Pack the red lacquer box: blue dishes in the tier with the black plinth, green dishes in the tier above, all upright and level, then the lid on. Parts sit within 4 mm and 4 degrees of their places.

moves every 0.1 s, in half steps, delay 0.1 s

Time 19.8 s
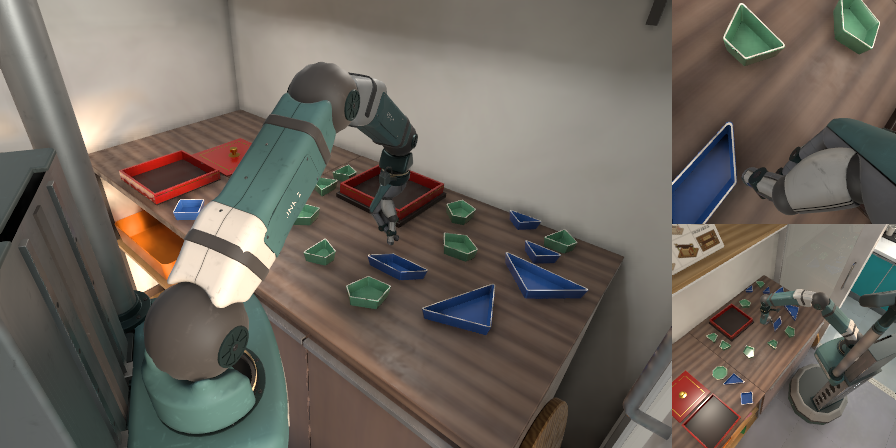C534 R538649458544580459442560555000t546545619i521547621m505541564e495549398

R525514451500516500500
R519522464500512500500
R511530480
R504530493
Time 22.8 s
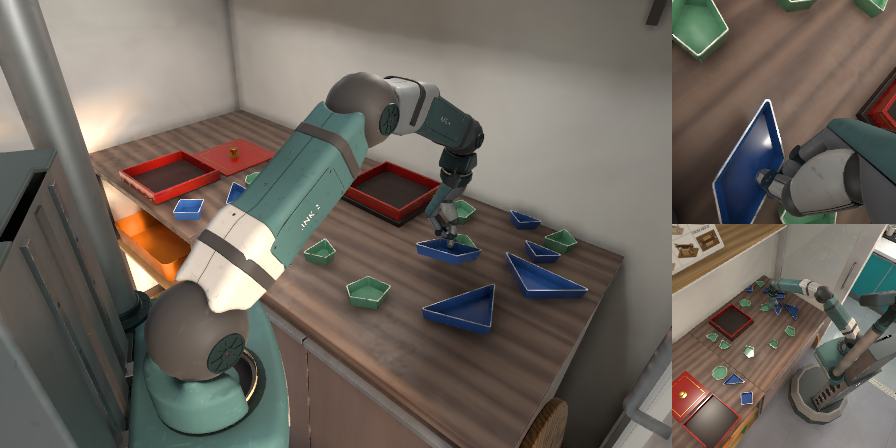C534 R570641443548580464439560551000t535553619i521549622m505541564e508551389

R502524501500498500500
hold
hold
R500498500
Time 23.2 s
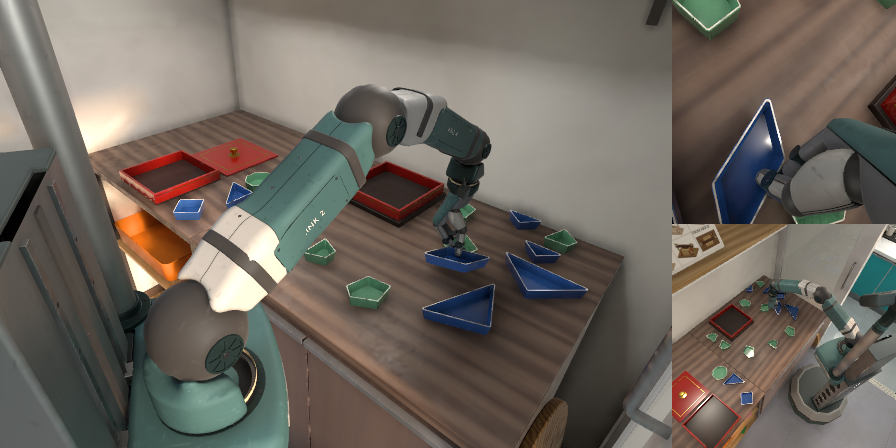C534 R573646443549580465438560550000t535553619i521549622m505541564e510554390

R500502500
R500522500497502503500
R502542501495504506500
R502546501
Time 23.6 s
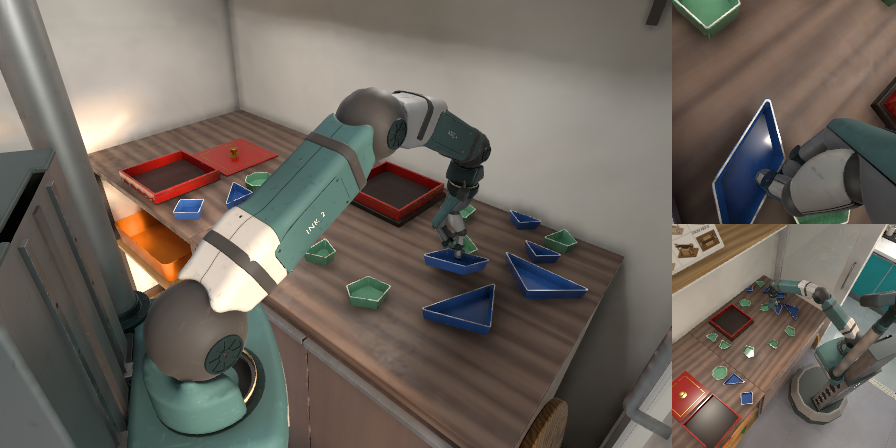C534 R573649443548580464438560550000t535553619i521549621m505541564e511555390

R500536500499502502500
R498516499
R500506500
hold
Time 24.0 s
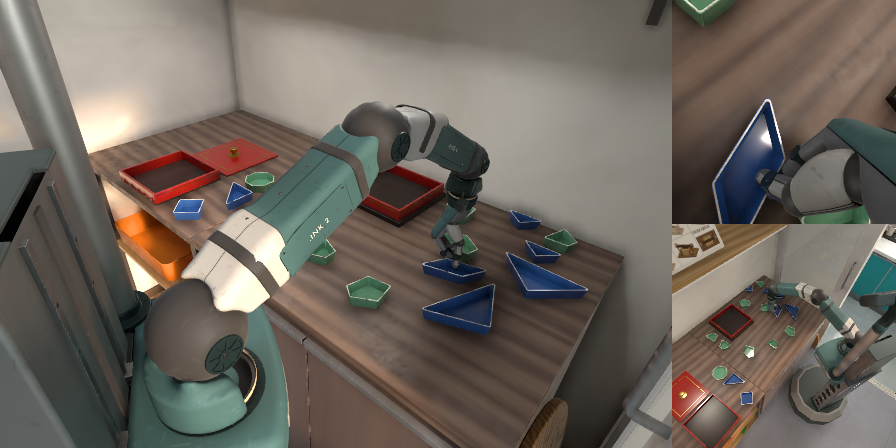C534 R573655443547580462437560550000t535553619i521549621m505541564e513560392

hold
Rt504494502i500499500
Rt505491503i500499500
Rt505488503i500501500
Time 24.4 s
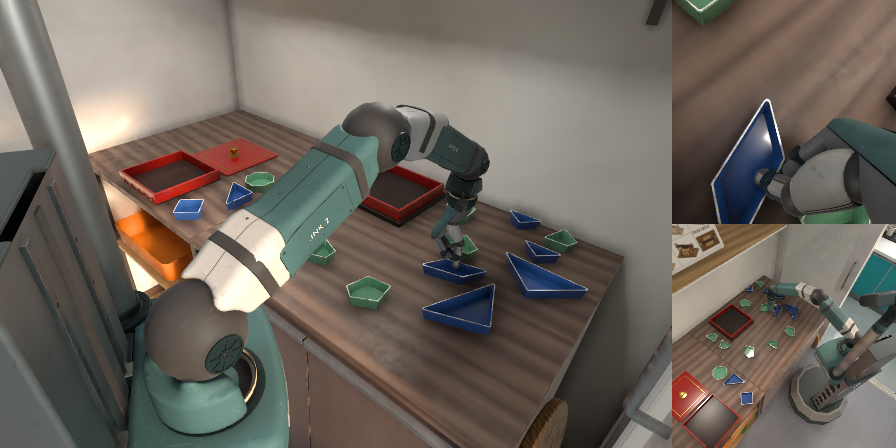C534 R573655443547580462437560550000t538551620i521549622m505541564e513560392

Rt505491502i500501500
Rt506501498
Rt506506497
Rt504507497
